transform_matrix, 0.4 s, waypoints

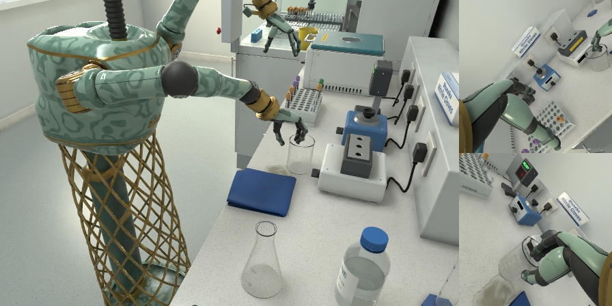R 490 99 99, 15 8 -99, 86 48 17, 28, tips 13 19 104, 18 59 105, 3 60 105. L 390 366 259, 0 0 -100, -100 0 0, 81, tips 13 10 103, 18 -89 104, 3 -89 105. Camera 612 -717 582, -29 79 -55, 94 34 0
right matrix: -0.484 0.862 0.150 0.490 0.875 0.477 0.082 0.099 -0.001 0.171 -0.985 0.099; gripper: 0.028; thumb: 0.013 0.019 0.104; index: 0.018 0.059 0.105; middle: 0.003 0.060 0.105
left matrix: 0.000 -1.000 0.000 0.390 -1.000 0.000 -0.001 0.366 0.001 0.000 -1.000 0.259; gripper: 0.081; thumb: 0.013 0.010 0.103; index: 0.018 -0.089 0.104; middle: 0.003 -0.089 0.105

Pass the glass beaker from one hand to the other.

right matrix: -0.484 0.862 0.150 0.493 0.875 0.477 0.084 0.101 0.000 0.172 -0.985 0.085; gripper: 0.016; thumb: 0.013 0.025 0.104; index: 0.018 0.052 0.105; middle: 0.003 0.054 0.105
left matrix: 0.000 -1.000 0.001 0.391 -1.000 0.000 0.000 0.366 0.000 -0.001 -1.000 0.259
